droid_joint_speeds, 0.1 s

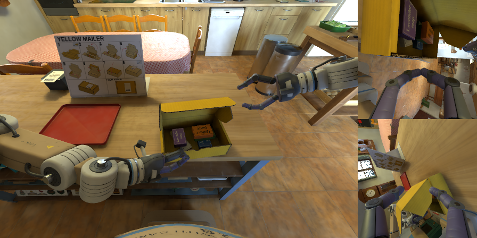R joints 91 63 -84 93 -45 33 -102, 486 -237 173, 28 80 -53, -38 -42 -83, 55, tips 0 -37 146, 0 34 147. L joints 73 34 -110 141 1 -51 -110, 289 -18 73, 39 -78 -49, 19 -45 87, 0, tips 0 14 142, 0 1 140. Torso joints 463. Base. Head 0 48. Camera 103 -2 480, 67 0 -75, 0 -100 0

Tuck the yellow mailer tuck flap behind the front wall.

[-0.22, 0.53, 0.18, 0.92, 0.23, -0.48, 0.65, 0.52, 0.000, 0.000, 0.000, 0.000, 0.000, 0.000, -1.17, -0.14, 0.36, -0.27, 1.43, -0.31, -2.06, 1.00, 0.000, 0.013, 0.012, 0.000, -0.010, 0.027, -0.003, 0.000, 0.000, 0.00, 0.00, 0.00]
